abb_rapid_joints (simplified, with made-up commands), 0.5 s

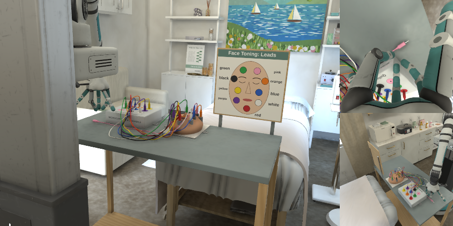R joints -29 58 90 0 32 30, 559 281 77, 0 0 -100, 100 -1 0, 22, tips 0 -19 146, 112 -37 130, 11 16 147, -11 15 146, -112 -36 130. Torso joints 877. Base. Camera -589 -612 430, 88 40 -25, 42 -91 3
MoveAbsJ [-29.4,57.7,89.7,-0.4,32.4,30.4], v10, fine, tool0;
g_MoveTo 22.3;
Set_thumb [0.0,-19.1,146.5];
Set_index [111.6,-36.6,130.2];
Set_middle [11.3,15.8,147.0];
Set_ring [-11.1,15.5,146.4];
Set_little [-111.9,-36.2,130.1];
Set_torso [877.4];
Set_base [0.0,0.0,0.0];

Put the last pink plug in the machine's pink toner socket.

MoveAbsJ [-29.8,60.1,87.6,-0.2,32.1,29.3], v20, fine, tool0;
g_MoveTo 22.2;
Set_thumb [0.0,-19.8,146.6];
Set_index [113.4,-37.3,128.0];
Set_middle [11.1,15.7,147.0];
Set_ring [-11.3,16.2,146.8];
Set_little [-114.1,-37.5,127.5];
Set_base [-0.2,0.1,0.0];
